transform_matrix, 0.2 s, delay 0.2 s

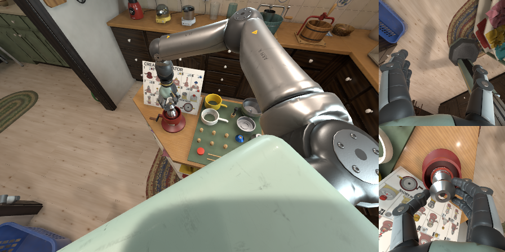R 607 -177 186, 0 1 -100, -6 100 1, 49, tips 0 -33 145, 23 27 146, 0 34 147, -23 27 146. L 348 439 364, 0 0 -100, 0 -100 0, 126, tips 0 76 145, 23 -74 147, 0 -74 147, -23 -74 147. Base. Head -29 57. Camera 116 -32 739, 47 -26 -84, -48 -88 0
right matrix: -0.998 -0.065 -0.003 0.607 -0.065 0.998 0.011 -0.177 0.002 0.012 -1.000 0.186; gripper: 0.049; thumb: 0.000 -0.033 0.145; index: 0.023 0.027 0.146; middle: 0.000 0.034 0.147; ring: -0.023 0.027 0.146
left matrix: 1.000 0.000 -0.002 0.348 0.000 -1.000 -0.002 0.439 -0.002 0.002 -1.000 0.364; gripper: 0.126; thumb: 0.000 0.076 0.145; index: 0.023 -0.074 0.147; middle: 0.000 -0.074 0.147; ring: -0.023 -0.074 0.147
base: 0.000 0.000 0.000
head: -0.500 1.001

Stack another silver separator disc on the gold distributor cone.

right matrix: -0.998 -0.065 -0.003 0.607 -0.065 0.997 0.030 -0.177 0.001 0.030 -1.000 0.178; gripper: 0.034; thumb: 0.000 -0.027 0.144; middle: 0.000 0.026 0.146
left matrix: 1.000 0.000 -0.001 0.348 0.000 -1.000 -0.001 0.439 -0.001 0.001 -1.000 0.364
